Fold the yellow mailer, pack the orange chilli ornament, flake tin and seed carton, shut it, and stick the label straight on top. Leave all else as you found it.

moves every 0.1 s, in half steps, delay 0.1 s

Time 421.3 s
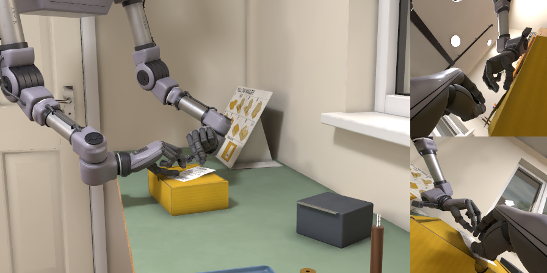C509 R481573566577557528554418519010t515535623i522560625m505560625r489540566l473537560e377516575 L496569574512543410541580544000t515462624i521449626m505447625r489460566l473462559e455514664

Lt500496500
Lt500497499i500503499m500501499
Lt500496498m500502499r500500498l500500498
Lt500496498r500500497
Ll500500497
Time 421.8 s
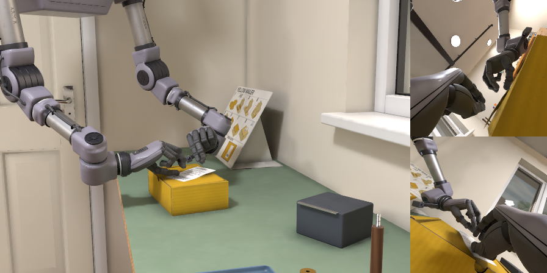C509 R481573566577557528554418519010t515535624i522560625m505560625r489540566l473537560e377516575 L496568573512542410541580544000t515460624i521449626m505450625r489460566l473462559e455514664

Rt496477503 Lr500500497
Lt501496499r500499498l500499498
Lr500499498
hold
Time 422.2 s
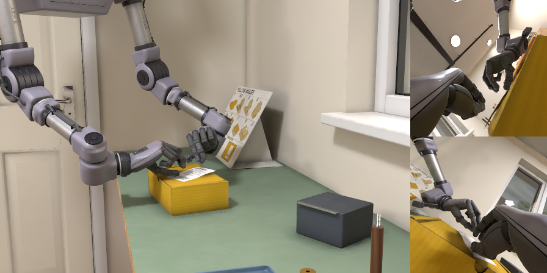C509 R481574566577557528554418519010t515535624i522560625m505560625r489540566l473537560e377516575 L496568573512542410541580544000t515459624i521449626m505450625r489460562l473462556e455514664

Ll500500499
Rt497476502
hold
hold
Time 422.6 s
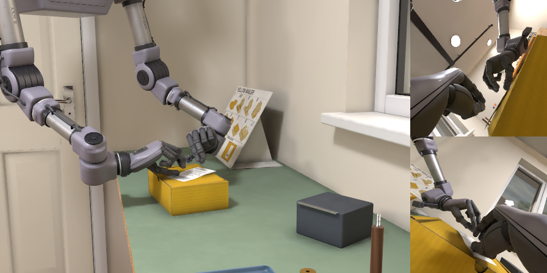C509 R480574566577557528554418519009t515535624i522560625m505560625r489540566l473537560e377516575 L496568573512542410541580544000t515459624i521449626m505450625r488459561l473461555e455514664

R496510500
Re498508501 L498500501e495508508
R496510500e494518509 Le488520514
Re488528514 Le484530519
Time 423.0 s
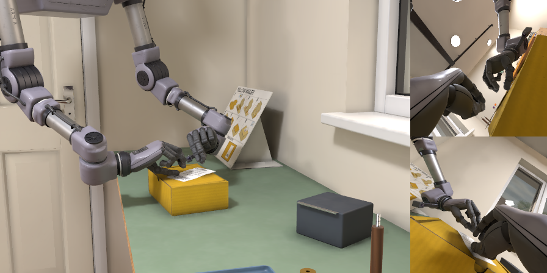C509 R481573566577557528554418519010t515534624i522560625m505560625r489540566l473537560e377516576 L496568573512543410541580544000t515459624i521449626m505450625r488459561l473462555e455514664

Re485534518 Le483536522
Re486536520 Le483538522
R496512500e489534516 Le485534521
Re491528512 L498500501e489528516
